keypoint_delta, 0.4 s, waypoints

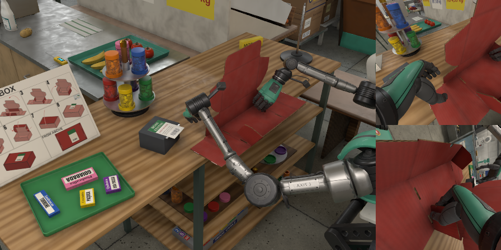R 307 913 1404, -35 89 29, -44 11 -89, 1, tips 19 27 125, 20 44 123, 4 43 124, -12 46 121, -28 49 109. L 62 819 1185, 40 88 25, 52 0 -86, 58, tips 15 -11 124, 21 -83 125, 4 -83 125, -12 -84 122, -27 -86 109. Base. Camera 1820, 0 58 82, 100 1 0

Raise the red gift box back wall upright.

R498514505499501493503500501t496514497i500498499m500500500r500499499l500500500 L496504505503501495498501503t500499500i500500500m500500500r500500500l500500500
